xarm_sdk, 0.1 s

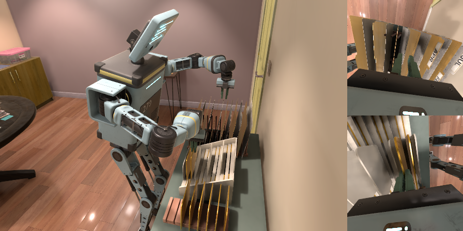R 363 -68 919, 0 0 -100, -99 -11 0, 4. L 437 373 1045, -4 0 -100, 100 9 -4, 17. Base. Camera 647 -994 1686, -34 80 -49, 93 36 -5
right.set_servo_cartesian([362.7, -68.1, 919.4, 179.8, -0.2, -83.8])
right.set_gripper_position(30)
left.set_servo_cartesian([436.7, 373.0, 1044.7, -177.7, 0.0, 94.9])
left.set_gripper_position(128)
base.move(0.0, 0.0, 0.0)

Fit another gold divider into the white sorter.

right.set_servo_cartesian([361.7, -68.3, 913.7, 179.7, -0.1, -83.7])
right.set_gripper_position(0)
left.set_servo_cartesian([436.5, 373.3, 1044.7, -177.7, 0.0, 94.9])
base.move(-0.1, 0.0, 0.0)
